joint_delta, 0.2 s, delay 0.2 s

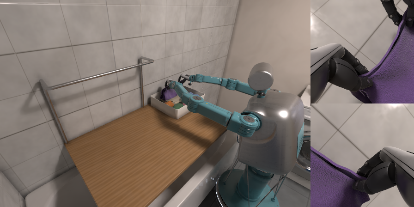R joints 106 10 -80 50 22 -45 64, 868 -102 154, 61 -1 -79, 79 -1 61, 3, tips 15 35 125, 22 52 126, 3 53 127. L joints 113 12 -95 43 71 -19 19, 866 77 155, 58 -15 -80, -71 40 -58, 4, tips 16 -33 126, 21 -52 126, 3 -51 126. Torso joints 127. Base. Camera -24 1038 762, 64 -58 -51, -68 -74 -1

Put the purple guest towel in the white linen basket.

R500519511541603429429497t501516495i499491496m502492497 L501521513544568413467496t501483495i499511496m501506497 B500500500
